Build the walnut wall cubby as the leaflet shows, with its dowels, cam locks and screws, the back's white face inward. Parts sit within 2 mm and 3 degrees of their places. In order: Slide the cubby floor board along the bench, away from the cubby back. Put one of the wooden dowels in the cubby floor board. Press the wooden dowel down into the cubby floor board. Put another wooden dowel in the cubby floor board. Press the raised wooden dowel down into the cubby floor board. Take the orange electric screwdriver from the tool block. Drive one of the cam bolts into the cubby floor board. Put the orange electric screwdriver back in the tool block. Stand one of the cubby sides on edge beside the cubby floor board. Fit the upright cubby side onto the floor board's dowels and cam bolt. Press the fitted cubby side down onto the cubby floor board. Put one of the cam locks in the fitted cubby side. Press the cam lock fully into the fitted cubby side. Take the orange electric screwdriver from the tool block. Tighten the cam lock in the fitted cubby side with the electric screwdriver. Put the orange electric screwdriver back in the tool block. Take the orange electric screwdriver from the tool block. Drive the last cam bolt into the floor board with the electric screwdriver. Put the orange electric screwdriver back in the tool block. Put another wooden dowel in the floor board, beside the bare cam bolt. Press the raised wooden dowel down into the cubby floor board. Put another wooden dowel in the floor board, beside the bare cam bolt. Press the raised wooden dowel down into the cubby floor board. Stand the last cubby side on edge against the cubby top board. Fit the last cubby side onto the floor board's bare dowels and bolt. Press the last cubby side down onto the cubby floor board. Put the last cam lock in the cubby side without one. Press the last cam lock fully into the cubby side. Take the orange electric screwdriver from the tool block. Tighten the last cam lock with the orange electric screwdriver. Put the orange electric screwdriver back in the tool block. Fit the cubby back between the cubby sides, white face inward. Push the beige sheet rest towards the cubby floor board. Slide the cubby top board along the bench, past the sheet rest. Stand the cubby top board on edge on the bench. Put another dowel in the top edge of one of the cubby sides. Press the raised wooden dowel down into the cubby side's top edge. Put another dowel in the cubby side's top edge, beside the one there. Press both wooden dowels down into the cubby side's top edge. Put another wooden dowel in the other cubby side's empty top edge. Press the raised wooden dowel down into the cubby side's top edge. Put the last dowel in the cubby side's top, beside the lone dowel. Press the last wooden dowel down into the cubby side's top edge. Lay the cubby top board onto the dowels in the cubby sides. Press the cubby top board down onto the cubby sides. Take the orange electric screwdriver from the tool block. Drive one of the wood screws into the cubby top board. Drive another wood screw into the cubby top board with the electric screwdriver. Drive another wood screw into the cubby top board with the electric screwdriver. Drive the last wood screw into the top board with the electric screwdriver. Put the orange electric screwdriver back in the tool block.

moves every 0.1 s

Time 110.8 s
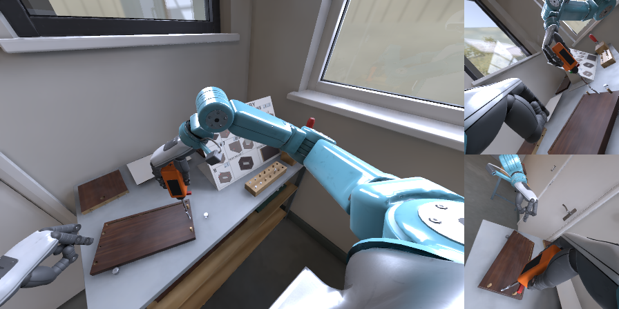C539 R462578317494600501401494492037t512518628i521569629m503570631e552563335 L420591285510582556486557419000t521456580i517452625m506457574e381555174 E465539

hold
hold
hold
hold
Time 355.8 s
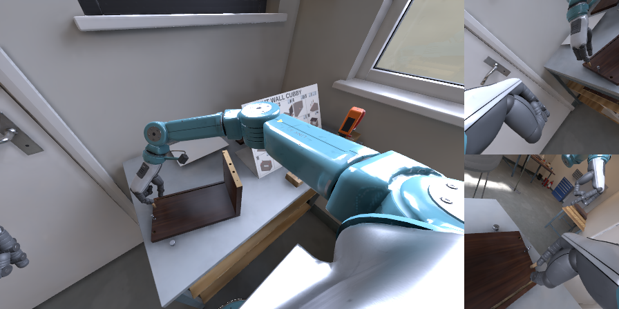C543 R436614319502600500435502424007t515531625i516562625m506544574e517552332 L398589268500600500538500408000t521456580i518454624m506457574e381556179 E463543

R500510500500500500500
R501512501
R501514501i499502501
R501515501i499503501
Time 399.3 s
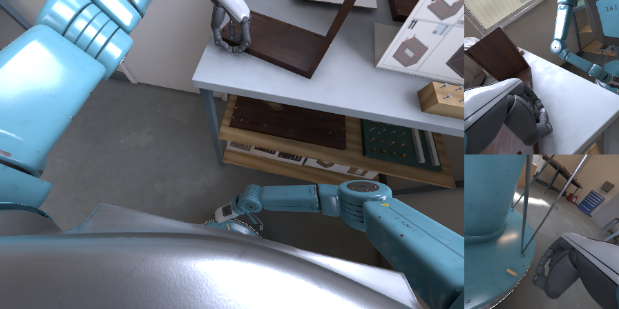C569 R494679246502599484402498480000t518538606i519550607m507544568e576593256 L499573353494598482406500533002t518466606i518442608m507457567e444541315 E512569

Lm500500497
hold
Lm500500497
hold
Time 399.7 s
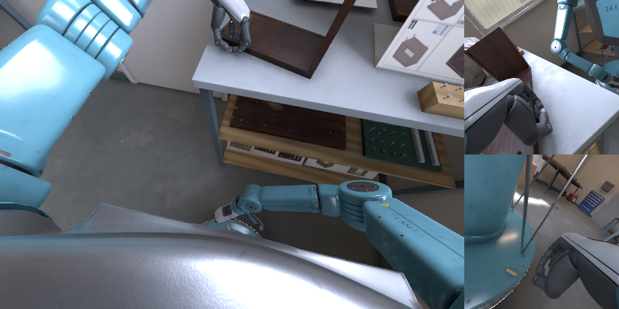C569 R494679246502599484402498480000t518538606i519550607m507544568e576593256 L499573353494598482406500533002t518466606i518442608m507457565e444541315 E512569

hold
Lm500499499
hold
hold
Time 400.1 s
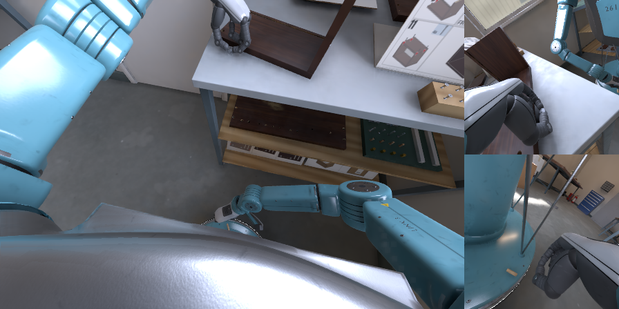C569 R494679246502599484402498480000t518538606i519550607m507544568e576593256 L499573353494598482406500533002t518466606i518442608m507456563e444541315 E512569

L500496500e498494501
L500492500
L499489497
L498490493
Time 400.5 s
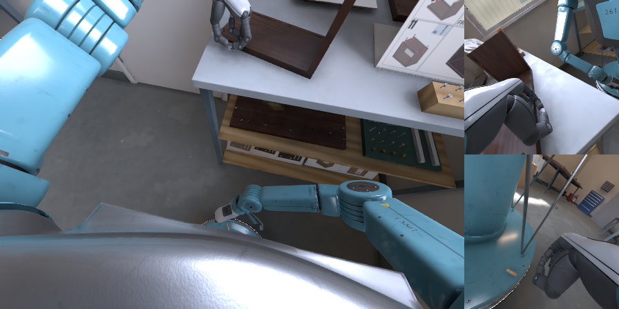C569 R494679246502599484402498480000t518538606i519550607m507544568e576593256 L499570352494598482406500533003t518466606i518442608m507456563e443539316 E512569

L498492491
L498494491
hold
L499499498
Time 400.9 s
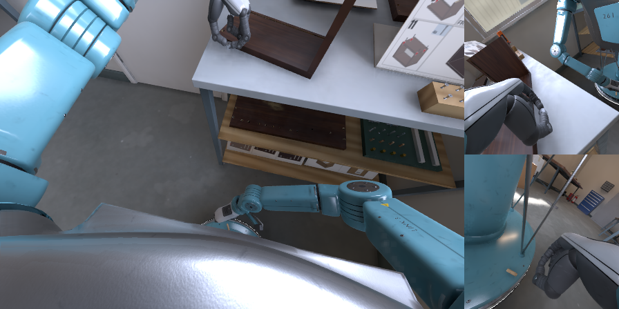C569 R494679246502599484402498480000t518538606i519550607m507544568e576593256 L498568349494598482406500533003t518466606i518442608m507456563e439541316 E512569

hold
hold
hold
hold
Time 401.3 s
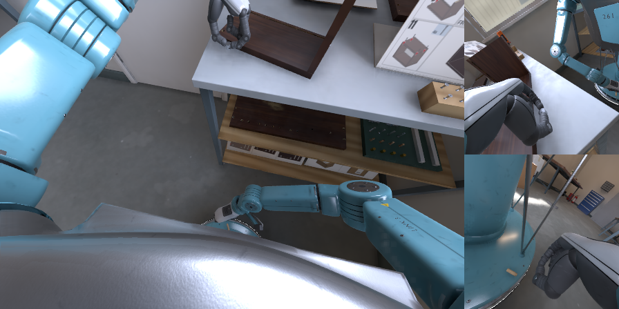C569 R494679246502599484402498480000t518538606i519550607m507544568e576593256 L498568349494598482406500533003t518466606i518442608m507456563e439541316 E512569

hold
hold
hold
R508500501500502500500 L498499491
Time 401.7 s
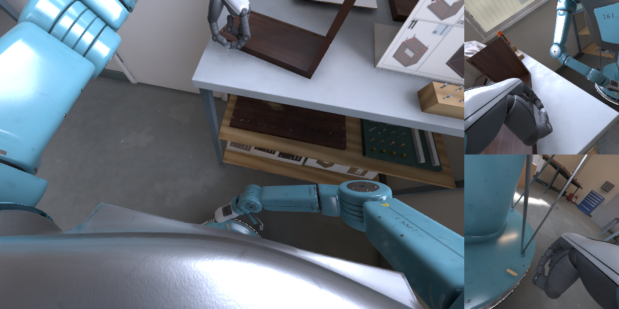C569 R494679246502599484402498480000t518538606i519550607m507544568e576593256 L498568349494598482406500533003t518466606i518442608m507456563e439541316 E512569

R517501502499503500500 L494498480500499500500
R525501503499505500500 L488497467500498500500
R529502503499506499500 L484496456499498499500
R531502503499506499500 L482496450499498500500
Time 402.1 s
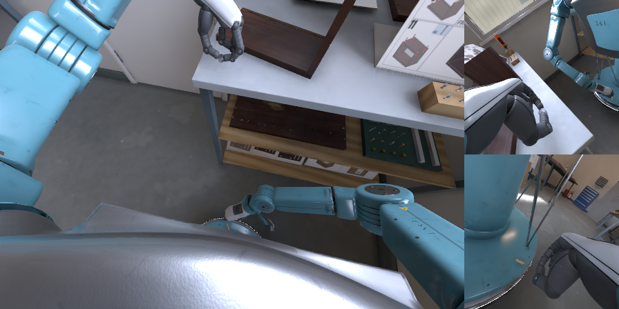C569 R505679247501598483401499487000t518538606i519550607m507544568e584592254 L493566334495598483405500531003t518466606i518442608m507456563e426547313 E512569

R531502503498506500500 L482497448499497500500
R530501503498506500500 L482498447499497500500e462510485
R530502503499506499500 L482500447499498500500e463507484
R531502504499505499500 L484507448499497500500
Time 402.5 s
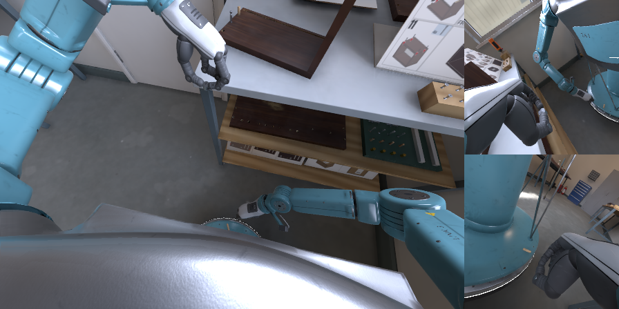C569 R517680249500598481400499496000t518538606i519550607m507544568e594588251 L486566312495598483404500527003t518466606i518442608m507456563e410552307 E512569

R530502503499505500500 L485516451498497500500
R525501503499505500500 L488527456498497500500
R519501502499504500500 L491536461499496500500
R511501501 L494544468499496500500
